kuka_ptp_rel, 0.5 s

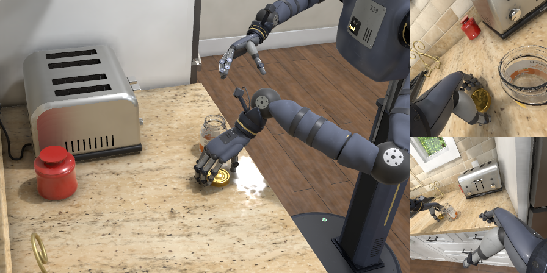R joints -40 54 10 138 -123 25 -124, 364 -192 97, 15 82 -55, 98 -18 0, 96, tips 15 -13 123, 21 106 124, 4 106 125, -12 107 122, -27 102 104. L joints 44 34 -58 102 23 -79 60, 573 147 19, 0 -1 -100, -100 -9 0, 78, tips 15 -1 124, 21 -91 126, 4 -97 125, -13 -92 122, -27 -91 108. Torso joints 787. Camera 1002 1108 882, -30 -75 -58, -94 33 6

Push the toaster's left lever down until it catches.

R: PTP_REL {A1 -0.10, A2 -0.05, A3 0.08, A4 0.10, A5 -0.04, A6 0.03, A7 0.01}
L: PTP_REL {A1 1.60, A2 0.10, A3 1.07, A4 1.77, A5 1.66, A6 -2.85, A7 -0.56}
L: GRIP(76.4)
L: SET_middle({middle_x 0.0, middle_y -0.2, middle_z 0.0})
L: SET_little({little_x -0.3, little_y -3.3, little_z -0.5})
